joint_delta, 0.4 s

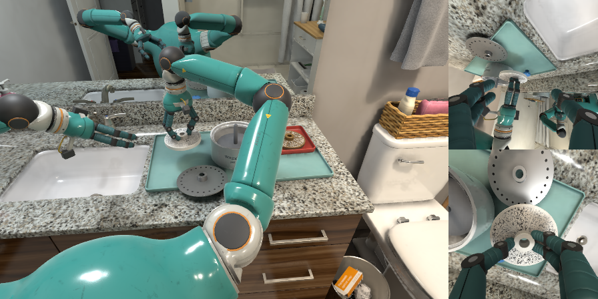R joints 144 71 -89 88 -66 100 126, 546 -215 123, 0 -1 -100, -22 98 -1, 25, tips 0 -21 145, 12 20 146, -12 21 147. L joints 149 72 -85 120 -80 43 124, 486 -33 189, 38 -69 -62, 83 54 -9, 92, tips 0 55 146, 12 -54 147, -12 -54 147. Torso joints 315. Base. Camera -184 -130 581, 77 -24 -59, -30 -95 -1

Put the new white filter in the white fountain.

R541584490451493577385485t500514495i500489496m500489497 L500500500499500501500499t500500500i500500500m500500500
